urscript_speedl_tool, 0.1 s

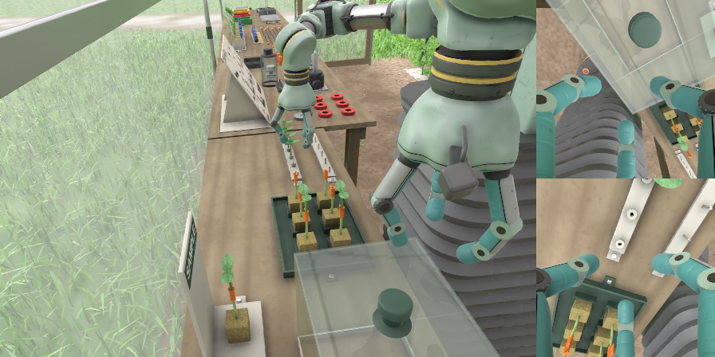R 51 413 840, 0 100 -1, 100 0 -5, 58, tips 0 -37 147, 32 19 147, -32 19 147. L 153 250 275, 0 100 0, -100 0 -9, 54, tips 0 35 147, 30 -18 147, -31 -17 147. Base. Camera 539, -4 54 84, 100 7 0

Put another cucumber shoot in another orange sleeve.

speedl(in_tool([0.173, -0.068, 0.054, -0.01, -0.07, 0.73]), a=5) # right
rq_move(152) # right
set_thumb([0.000, 0.000, 0.000]) # right
set_index([0.000, 0.000, 0.000]) # right
set_middle([0.000, 0.000, 0.000]) # right
speedl(in_tool([0.000, 0.000, 0.000, 0.00, 0.00, 0.00]), a=5) # left
rq_move(157) # left
set_thumb([0.000, 0.000, 0.000]) # left
set_index([0.000, 0.000, 0.000]) # left
set_middle([0.000, 0.000, 0.000]) # left
set_base([0.000, 0.000, 0.00])
